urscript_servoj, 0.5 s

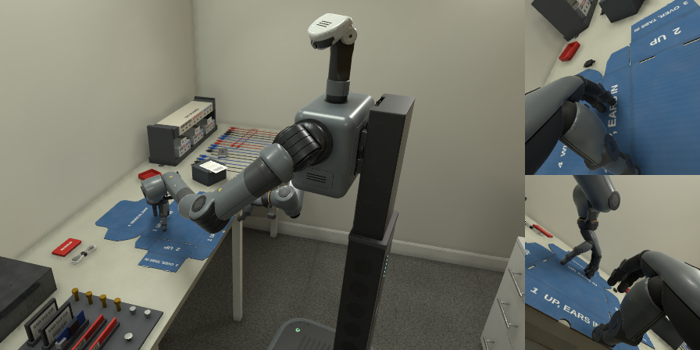R joints 37 38 -105 111 -47 -89 115, 398 4 78, 61 8 -79, 78 10 62, 62, tips 17 7 124, 27 86 125, 6 86 125, -16 87 121. L joints 38 31 -46 74 61 -49 -21, 642 106 23, -1 1 -100, -61 80 1, 89, tips 19 8 123, 28 -97 125, 6 -98 126, -17 -96 121. Torso joints 708. Base. Camera -249 1109 865, 39 -81 -45, -90 -44 2
servoj([0.6461, 0.6612, -1.8387, 1.9383, -0.8259, -1.5494, 2.0102]) # right
rq_move(90) # right
set_thumb([0.017, 0.007, 0.124]) # right
set_index([0.027, 0.086, 0.125]) # right
set_middle([0.006, 0.086, 0.125]) # right
set_ring([-0.016, 0.087, 0.121]) # right
servoj([0.6648, 0.5470, -0.7975, 1.2932, 1.0718, -0.8577, -0.3698]) # left
rq_move(20) # left
set_thumb([0.019, 0.008, 0.123]) # left
set_index([0.028, -0.097, 0.125]) # left
set_middle([0.006, -0.098, 0.126]) # left
set_ring([-0.017, -0.096, 0.121]) # left
set_torso([0.708])
set_base([0.000, 0.000, 0.0000])

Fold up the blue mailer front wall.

servoj([0.6458, 0.6601, -1.8391, 1.9379, -0.8265, -1.5507, 2.0096]) # right
set_middle([0.006, 0.087, 0.125]) # right
servoj([0.7889, 0.4753, -0.7768, 1.0535, 1.3144, -0.9193, -0.7440]) # left
rq_move(0) # left
set_thumb([0.017, 0.010, 0.123]) # left
set_index([0.029, -0.103, 0.125]) # left
set_middle([0.006, -0.104, 0.124]) # left
set_ring([-0.017, -0.103, 0.121]) # left
set_base([0.000, 0.000, -0.0002])
